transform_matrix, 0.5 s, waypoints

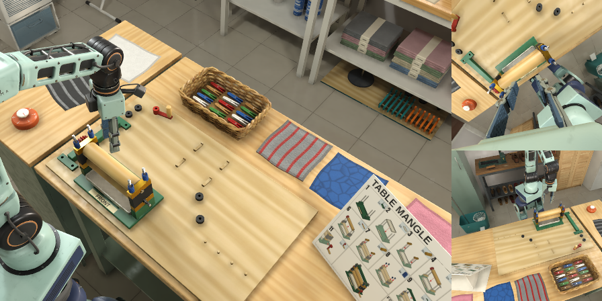R 350 -68 295, -10 7 -99, -64 -77 1, 46. Base. Camera -270 -619 1253, 58 20 -79, 37 -93 3
matrix: 0.760 -0.642 -0.099 0.350 -0.638 -0.767 0.071 -0.068 -0.121 0.009 -0.993 0.295; gripper: 0.046
base: 0.000 0.000 0.000

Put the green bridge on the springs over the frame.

matrix: 0.888 -0.459 -0.044 0.435 -0.458 -0.889 0.022 0.047 -0.049 0.000 -0.999 0.289
